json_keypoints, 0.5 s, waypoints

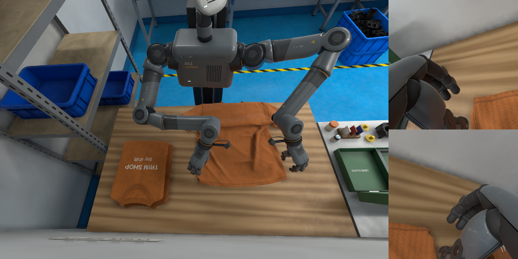R 526 17 130, 0 0 -100, 87 -49 0, 38, tips 17 20 123, 26 74 125, 6 74 125, -15 74 121. L 473 420 128, -1 -1 -100, -77 -64 1, 38, tips 17 -19 124, 26 -73 125, 6 -74 125, -15 -74 121. Base. Camera 769 76 957, -47 -12 -87, -11 99 -8
{"right": {"points": [526.4, 17.1, 249.8, 501.2, 31.1, 129.8, 551.6, 3.0, 129.8], "thumb": [16.6, 19.7, 123.4], "index": [26.0, 73.7, 125.0], "middle": [5.6, 74.1, 125.0], "ring": [-15.0, 74.0, 121.0]}, "left": {"points": [474.8, 421.3, 248.3, 451.2, 401.7, 128.8, 495.3, 438.8, 127.9], "thumb": [16.7, -19.5, 123.6], "index": [25.9, -73.3, 124.9], "middle": [5.6, -73.9, 124.9], "ring": [-15.0, -74.1, 121.2]}, "base": [0.0, 0.0, 0.000]}

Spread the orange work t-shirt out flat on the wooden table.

{"right": {"points": [582.3, -3.4, 167.8, 554.1, 16.9, 49.4, 600.0, -16.5, 46.4], "thumb": [16.7, 20.3, 123.4], "index": [25.7, 73.2, 124.9], "middle": [5.6, 73.3, 124.9], "ring": [-14.8, 73.4, 120.9]}, "left": {"points": [527.8, 452.0, 164.4, 503.3, 426.1, 46.3, 541.9, 467.7, 42.9], "thumb": [16.8, -19.0, 123.6], "index": [25.8, -73.6, 124.9], "middle": [5.6, -73.4, 124.9], "ring": [-14.8, -73.7, 121.2]}, "base": [0.1, 0.0, 0.000]}
